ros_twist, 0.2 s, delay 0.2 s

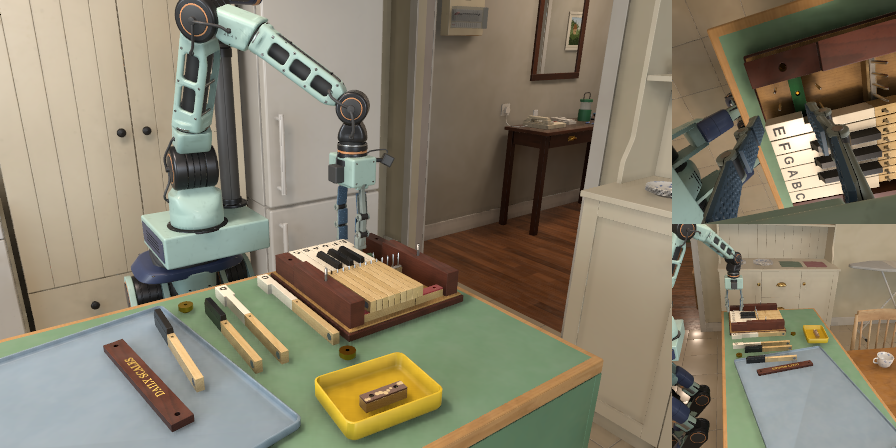R 370 235 75, -1 -1 -100, 100 0 -1, 58. Base. Camera 1254 -379 472, -79 52 -32, 55 84 0

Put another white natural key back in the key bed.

twist: {linear: {x: 0.001, y: -0.220, z: 0.091}, angular: {x: 0.00, y: 0.00, z: 0.00}}
gripper: {position: 0.058}
cmd_vel: {linear: {x: 0.000, y: 0.000}, angular: {z: 0.00}}
